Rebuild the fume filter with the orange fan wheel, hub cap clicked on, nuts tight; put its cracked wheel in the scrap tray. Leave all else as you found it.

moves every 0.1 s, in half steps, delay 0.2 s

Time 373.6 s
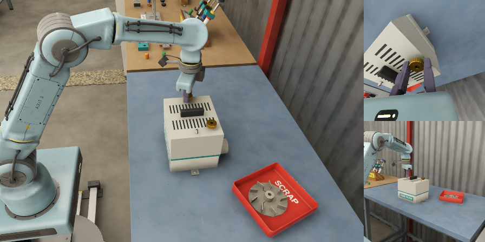C543 R507639433501600500545500589028e432578403

R508506488502608501500
R503506488502608501500
R501506487500608500500
R499506487500610500500
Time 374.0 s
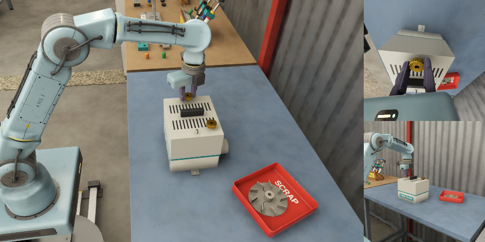C543 R509639431500600500596500529028e432579405

R497506486502608501500
R495506490502606501500
R492506490500608500500
R491506492499610502500
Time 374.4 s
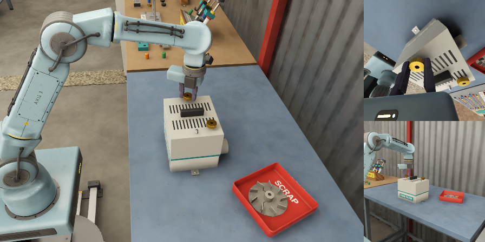C543 R509639428501600500581500442028e430579409

R490506493501608503500
R491504496500596500511
R494502498500556500500
R497498501
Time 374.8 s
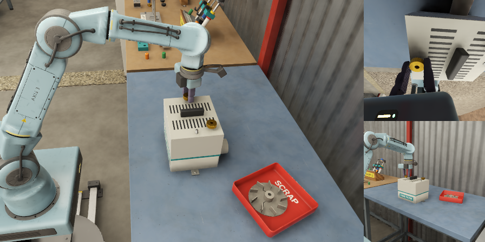C543 R507639426500600500524500403028e427578413

hold
hold
hold
hold
